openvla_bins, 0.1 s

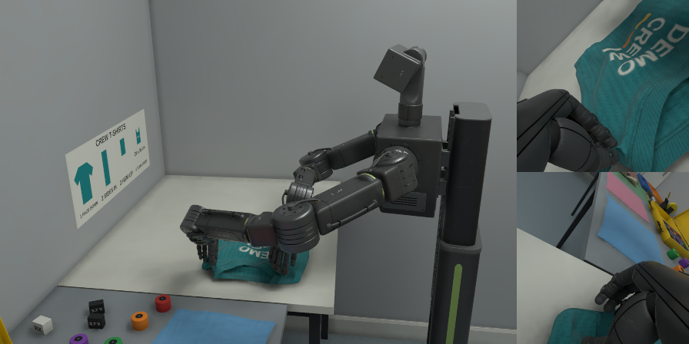R 85 266 1401, 4 94 35, -51 32 -80, 35, tips 11 15 104, 18 63 105, 3 62 105, -11 62 102, -23 64 91. L -130 255 1441, 3 93 37, -10 37 -92, 0, tips 12 -30 105, 17 -42 105, 4 -41 105, -11 -38 102, -23 -40 92. Base. Camera 775, -3 -94 -34

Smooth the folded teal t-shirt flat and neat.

129 128 128 129 141 132 110 129 129 128 128 128 128 128 128 128 128 128 128 128 128 128 128 128 128 128 128 128 0 128 128 128 128 128 128 128 128 128 128 128 128 128 128 128 128 128 128
